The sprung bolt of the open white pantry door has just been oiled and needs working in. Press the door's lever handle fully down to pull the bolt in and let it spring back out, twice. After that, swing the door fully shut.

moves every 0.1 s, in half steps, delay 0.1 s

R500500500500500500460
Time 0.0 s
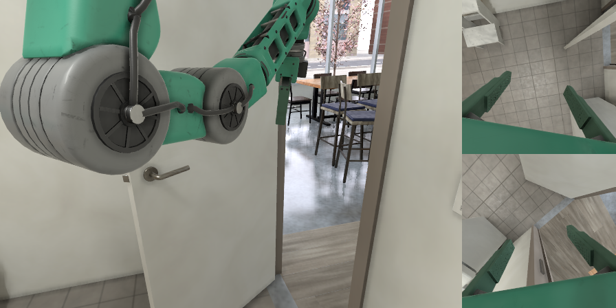C521 R529543429492599512522490597104e488519348 L311562385500597525598505480104e360538297

R485506506502496499460
R466514518502490496460
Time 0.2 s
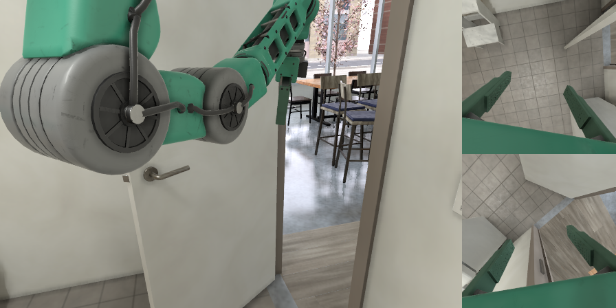C521 R529544429492599512522490597104e487519348 L311562385500597525598505480104e360538297

R440526528503482494500
R421534539505474492460
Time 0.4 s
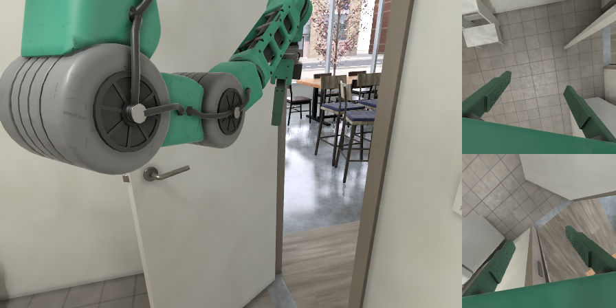C521 R523546432494599513516488598091e486522348 L311562385500597525598505480104e360538297

R406542549507470491460e471530494
R397546554508468490460e470532497 Le500500500
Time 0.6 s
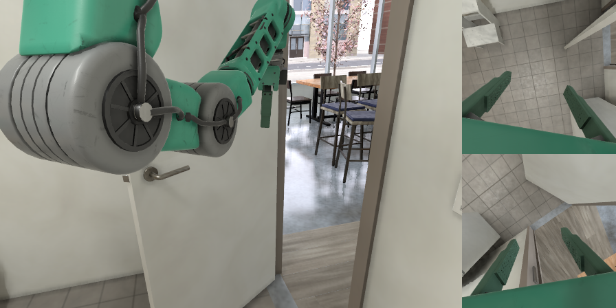C521 R514550437495599514505486599073e483525348 L311562385500597525598505480104e360538297

R394550556508466490460
R392550557508464490460
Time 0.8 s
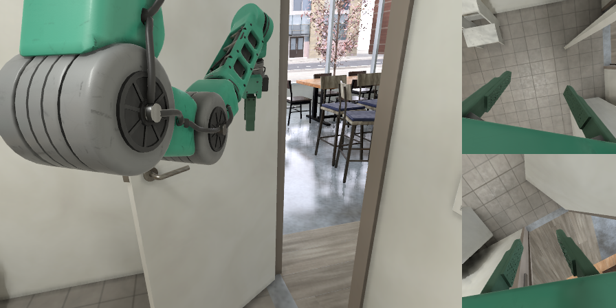C521 R503555442497599517493483598055e480529348 L311562385500597525598505480104e360538297

R393550558510464489460
R393552558510466489463
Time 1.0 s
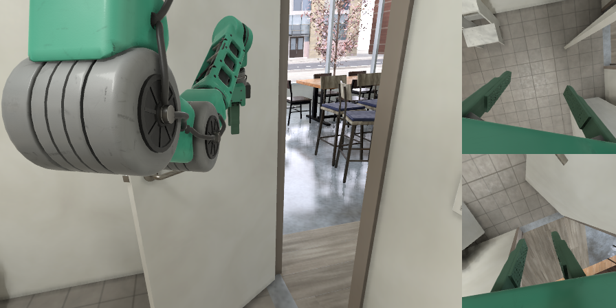C521 R492560448499598519480481596037e477531349 L311562385500597525598505480104e360538297

R396554559508466490500
R397554561508466490500
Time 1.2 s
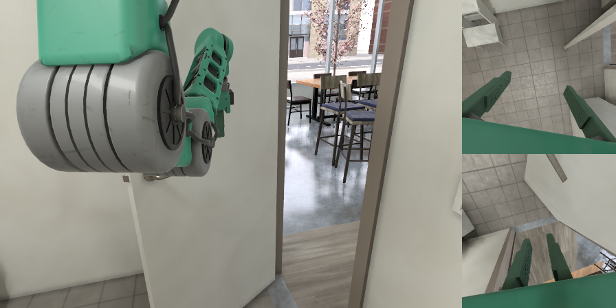C521 R482566454500598522468479593019e475533351 L311562385500597525598505480104e360538297

R399558562510466489500
R400562563510464489500
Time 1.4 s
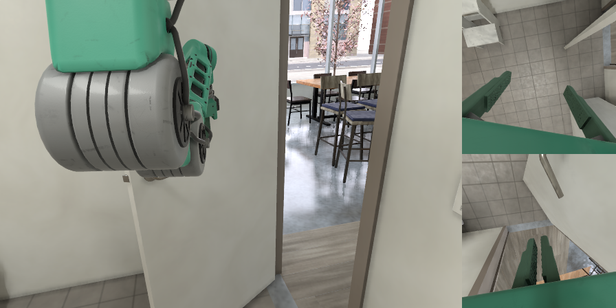C521 R472571460501597524457478587008e473535353 L311562385500597525598505480104e360538297

R411562562508466490500
R425558558507470491500
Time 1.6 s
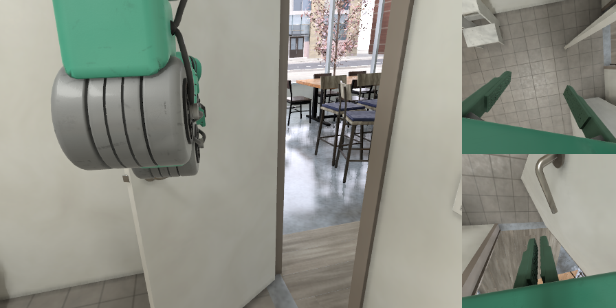C521 R462578466501596527445478581008e470536357 L311562385500597525598505480104e360538297

R445554549508476493500
R462546538506482494500
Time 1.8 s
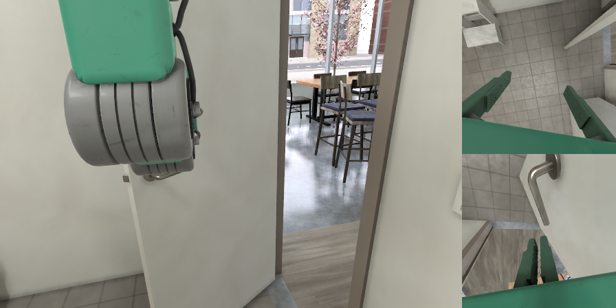C521 R456583472501596529438478575008e468536360 L311561385500597525598505480104e360538297

R480534526505490497500
R492522514
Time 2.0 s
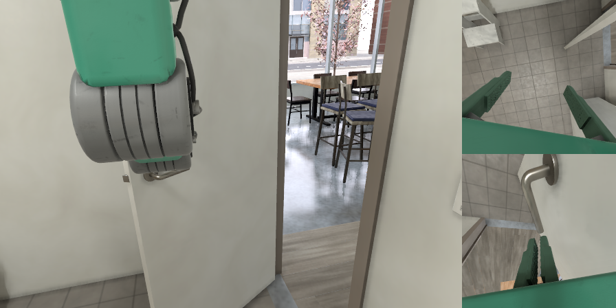C521 R453587474502595530434478572008e467536362 L311562385500597525598505480104e360538297

R499512505
hold
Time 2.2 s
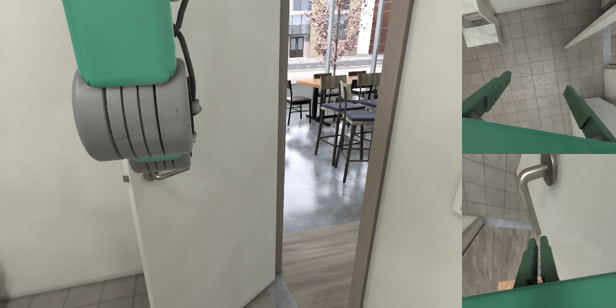C521 R453588475501595531434478572008e467536362 L311562385500597525598505480104e360538297

R501500502
hold
R502500499500498500500
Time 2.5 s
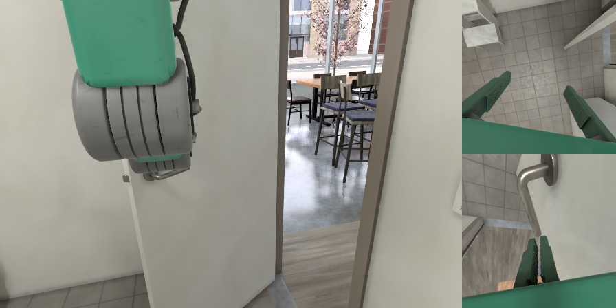C521 R453588475501595531434477572008e467536362 L311562385500597525598505480104e360538297

R500500500
hold
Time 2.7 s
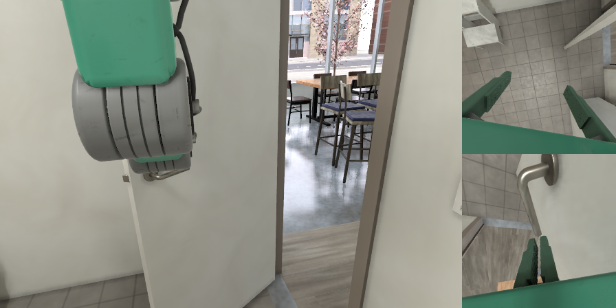C521 R453588475501595531433477571008e467536362 L311562385500597525598505480104e360538297

R499506503
R503532510
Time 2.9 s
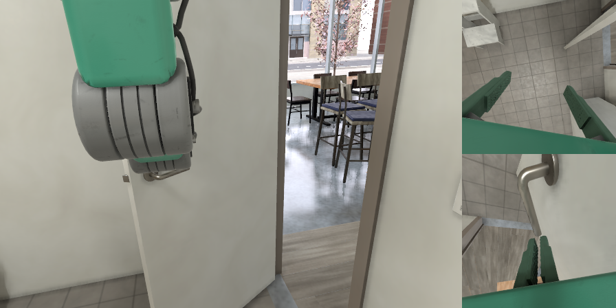C521 R453589475501595531433477571008e467536362 L311562385500597525598505480104e360538297

R505556516500502500500
R506562515
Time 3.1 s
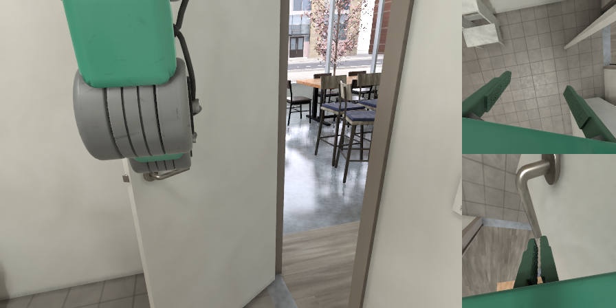C521 R454594477501595531434478571008e467536364 L311562385500597525598505480104e360538297

R505554509
R503558501500500500500
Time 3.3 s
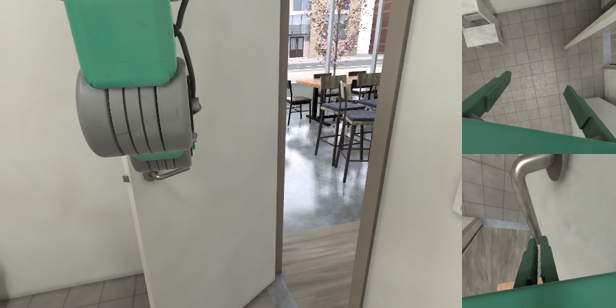C521 R454600478501595531434478572008e467537365 L311561385500597525598505480104e360538297

R498566492
R490574483
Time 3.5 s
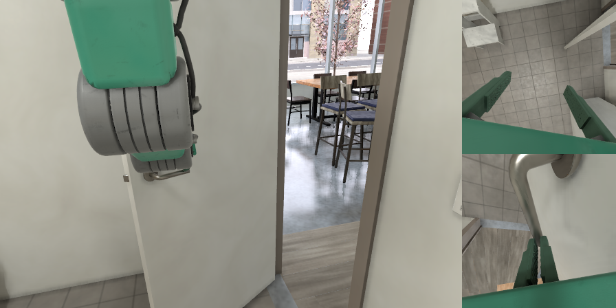C521 R454605478501595531434477572008e467537365 L311562385500597525598505480104e360538297

R483574475
R478568467
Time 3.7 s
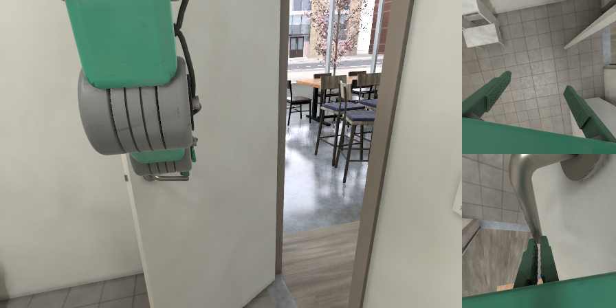C521 R453611477501595532434477572008e467539364 L311562385500597525598505480104e360538297

R477560465
R483542471
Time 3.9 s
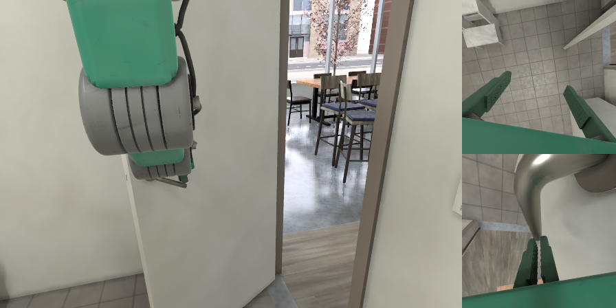C521 R451615476502594533434476572008e466540362 L312562385500597525598505480104e360538297

hold
R491524477
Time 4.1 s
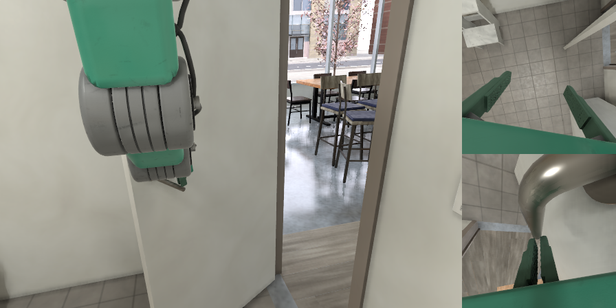C521 R451615475502594533434476572008e466540362 L312562385500597525598505480104e360538297

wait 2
R494516482
R502502492
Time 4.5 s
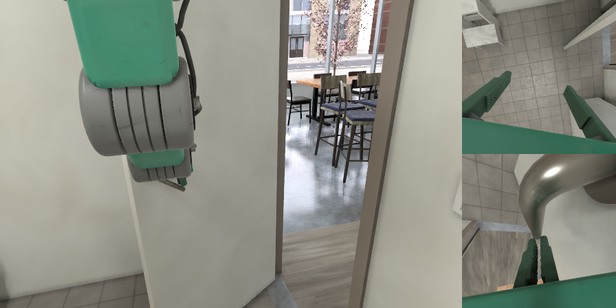C521 R451615475502594533434476572008e466540362 L312562385500597525598505480104e360538297

R510482501
R514462508
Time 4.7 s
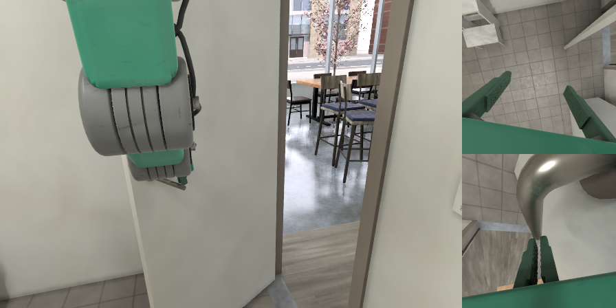C521 R452613477502595533434476572008e467539363 L311562385500597525598505480104e360538297

R511450507
R508442505
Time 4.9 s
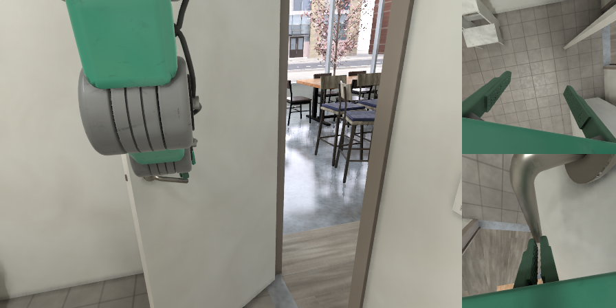C521 R454607478501595532434477572008e467538365 L311562385500597525598505480104e360538297

R502446499
R497454495
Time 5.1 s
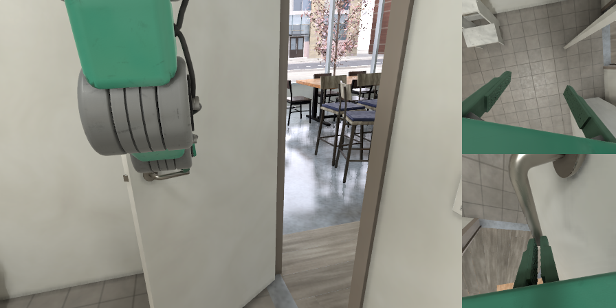C521 R454600478501595531434477572008e467537365 L311562385500597525598505480104e360538297

R495470496
R494482501
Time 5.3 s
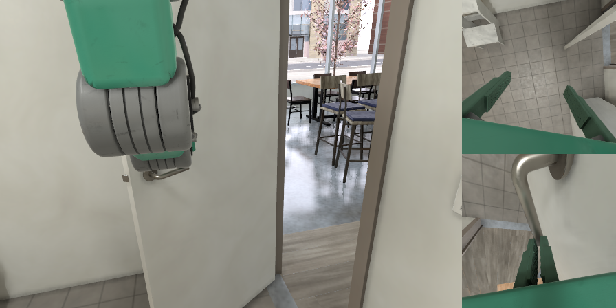C521 R454597478501595531434477572008e467536365 L311562385500597525598505480104e360538297

R498506504
R503526505
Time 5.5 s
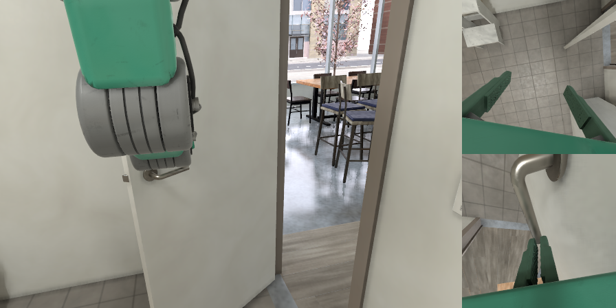C521 R453597478501595531434477572008e467536365 L311561385500597525598505480104e360538297

R504546502
R501558497
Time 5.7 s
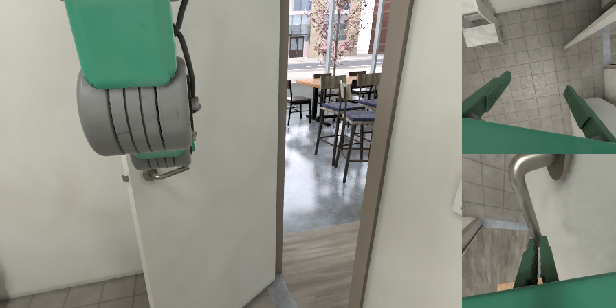C521 R454601479501595531434478572008e467536366 L311562385500597525598505480104e360538297

R493570488
R485576479
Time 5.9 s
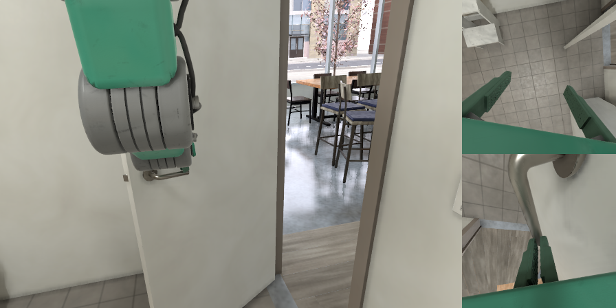C521 R453606479501595531434477572008e467537365 L311561385500597525598505480104e360538297

R478572471
R475564466
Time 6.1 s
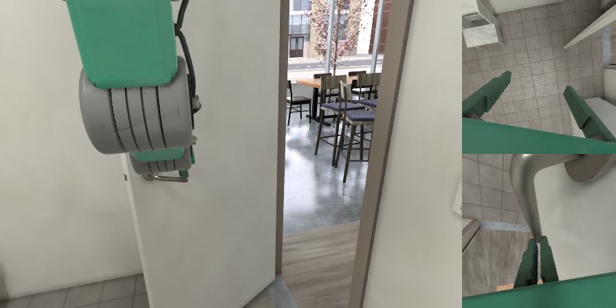C521 R452612477502595532434477572008e466538364 L311562385500597525598505480104e360538297

R479550468
R484534472
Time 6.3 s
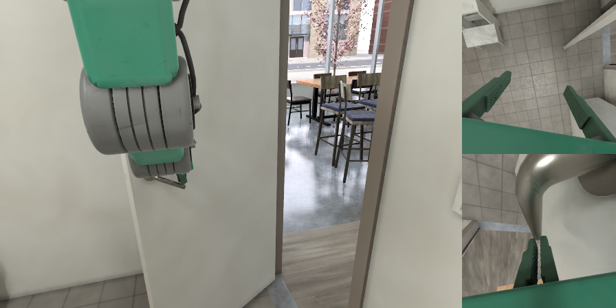C521 R451615476502594533434476572008e466539363 L312562385500597525598505480104e360538297

R490524478
hold
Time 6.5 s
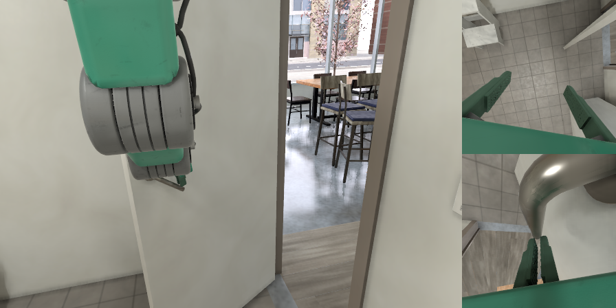C521 R450616476502594533434476572008e466540363 L312562385500597525598505480104e360538297

hold
R497510488
R504494495
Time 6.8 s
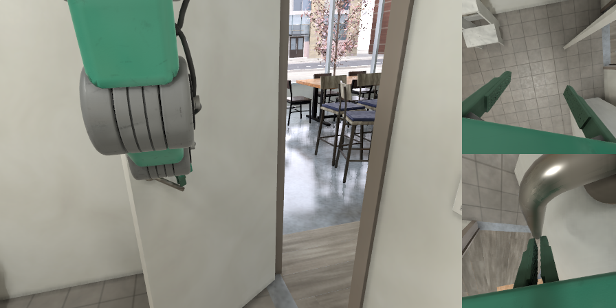C521 R450616476502594533434476572008e466539363 L312562385500597525598505480104e360538297

R512472505
R514456508
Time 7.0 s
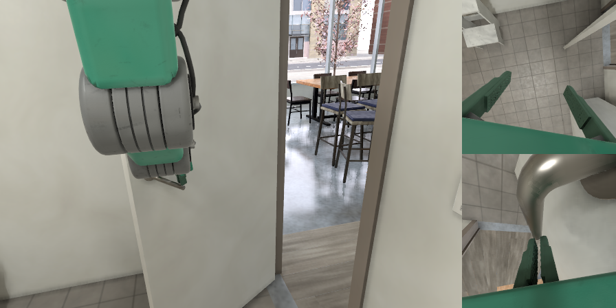C521 R452613477502595533434476572008e466538364 L311562385500597525598505480104e360538297

R510446506
R505442501
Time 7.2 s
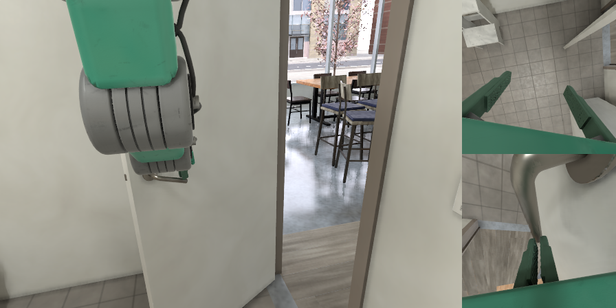C521 R453607479501595532434477572008e467537365 L311562385500597525598505480104e360538297

R498442497
R495448491
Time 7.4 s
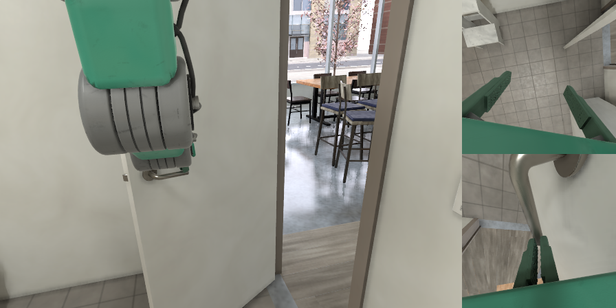C521 R453600479501595531434477572008e467536365 L311562385500597525598505480104e360538297

R496468493
hold
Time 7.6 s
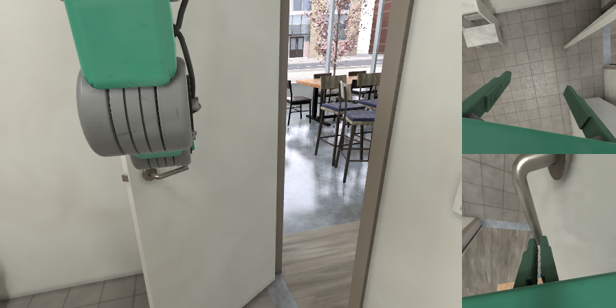C521 R453596478501595531434477572008e467535365 L311562385500597525598505480104e360538297

R500498500
hold
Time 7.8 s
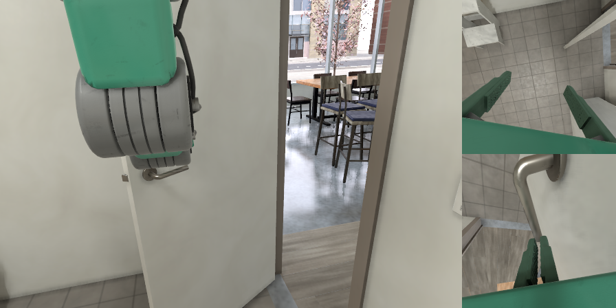C521 R453595478501595531434478572008e467535365 L311561385500597525598505480104e360538297

hold
R482492473500490496540
R463484445497480490540
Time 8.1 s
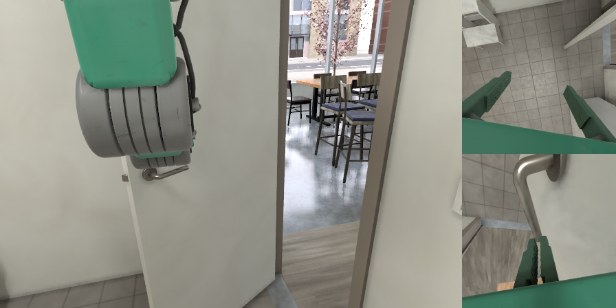C521 R453595478501595531434478571008e467536364 L311561385500597525598505480104e360538297

R440478414495468484540
R428474401492462479540
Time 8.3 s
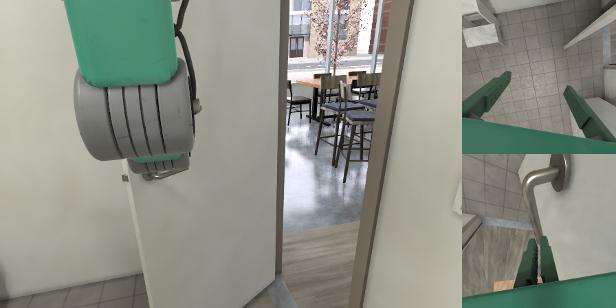C521 R448593471503595530427481566011e466537358 L311562385500597525598505480104e360538297

R417472394489454477540
R411474397486452476540
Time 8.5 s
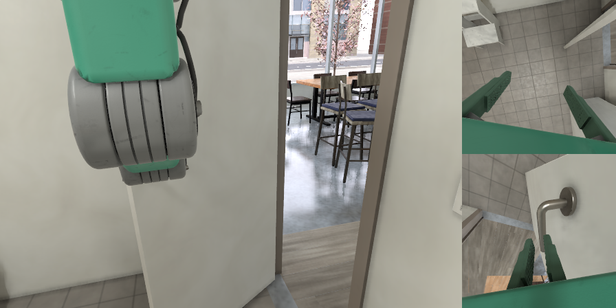C521 R440590461506596528417489555027e464538351 L311562385500597525598505480104e360538297

R404476403483450475540
R396476410481450472540
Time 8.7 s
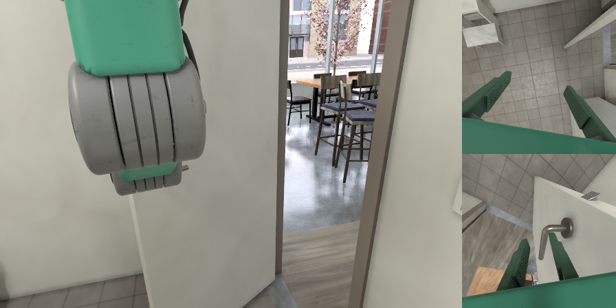C521 R432587451509596525409498541045e462538348 L311562385500597525598505480104e360538297

R388480420477450472540
R383480432475450473540
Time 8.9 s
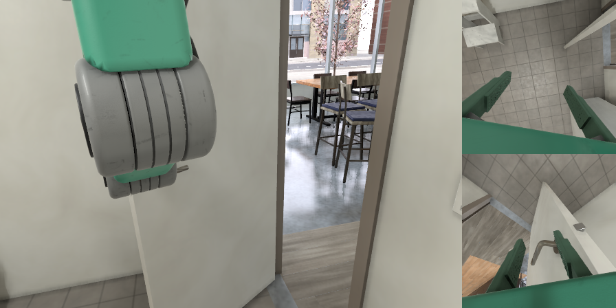C521 R421585442515597521403510524063e458536348 L311562385500597525598505480104e360538297

R377482440471450475536
R375484449470454476500
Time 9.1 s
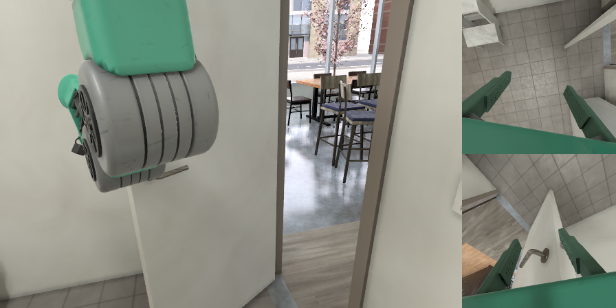C521 R409583435521597516402520505081e451533352 L311562385500597525598505480104e360538297

R374488456468458477500
R378490458469460479500
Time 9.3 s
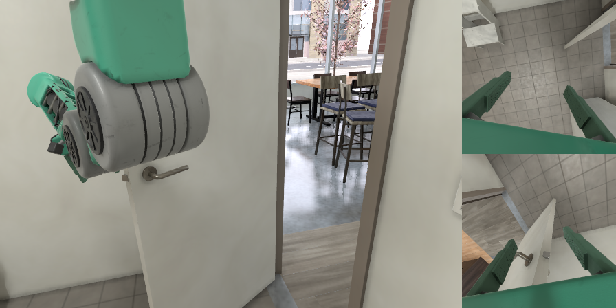C521 R397582430527596509405528488099e442526357 L311562385500597525598505480104e360538297

R394490462474466483500
R419492469480474489500
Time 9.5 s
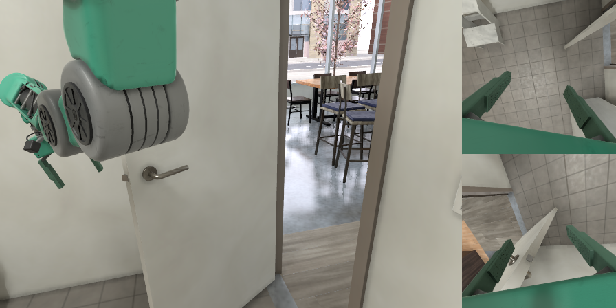C521 R385581426533594503410533472104e432519361 L311561385500597525598506480104e360538297

R454496481488486495500
R482498492
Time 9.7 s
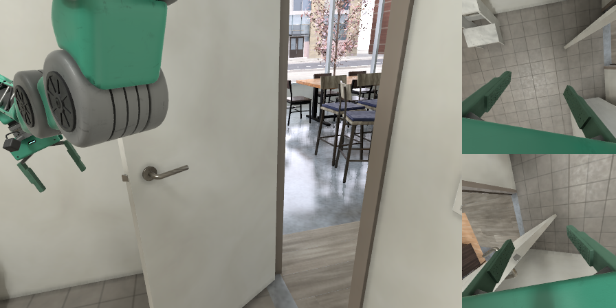C521 R378580423537593500414534463104e426515363 L311561385500597525598505480104e360538297

R497500499498500501500
hold
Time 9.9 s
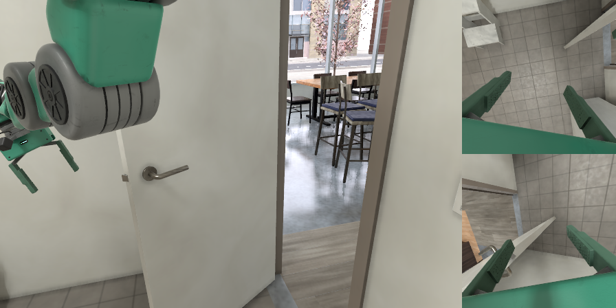C521 R377580423537593500414534462104e426515363 L311562385500597525598505480104e360538297

R499500503
hold
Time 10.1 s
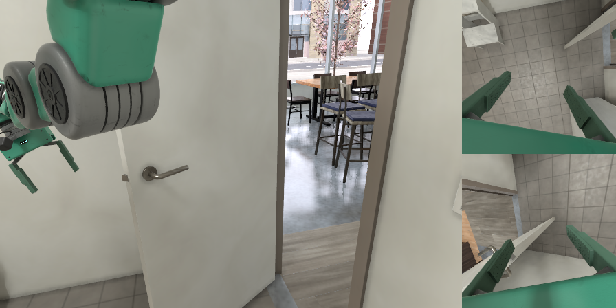C521 R376580423537593499414534461104e426515364 L311561385500597525598505480104e360538297

hold
hold
